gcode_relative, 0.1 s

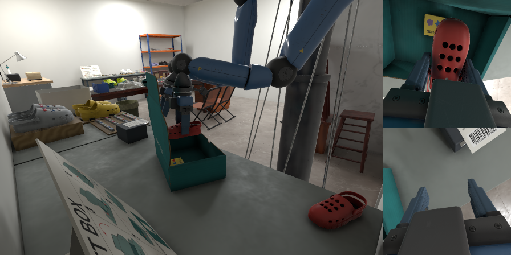R 476 -333 135, 37 -6 -93, -17 -99 0, 71. L 506 -59 138, 7 0 -100, -17 -99 -1, 58. Base. Camera 798 557 387, -44 -83 -34, -87 49 -4

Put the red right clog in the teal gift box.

T2 G91 G1 X-2.3 Y-11.4 Z-0.3 A0.0 B0.0 C0.0 S55.1
